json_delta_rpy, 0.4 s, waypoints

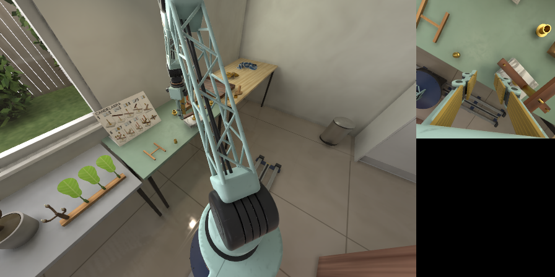R 730 -448 940, 0 -1 -100, 41 -91 1, 50. Base. Camera 28 146 1602, 42 -55 -73, -80 -60 0

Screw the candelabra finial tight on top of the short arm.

{"arm": {"position": {"x": -18.8, "y": 110.5, "z": -70.5}, "rotation": {"roll": 0.7, "pitch": 0.1, "yaw": 25.1}}}
